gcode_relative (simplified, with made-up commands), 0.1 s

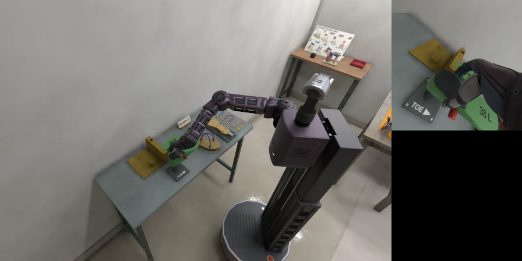R 602 -107 962, 2 1 -100, 77 -63 1, 66, tips 13 -1 105, 20 78 105, 5 78 106, -8 34 53, -18 33 47. Base. Camera 443 693 1939, 4 -72 -70, -100 -8 2

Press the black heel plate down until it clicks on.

G91 G1 X0.5 Y0.0 Z0.1 A0.0 B0.0 C0.0 S66.1
M100 (ring) 0.1 0.1 1.3
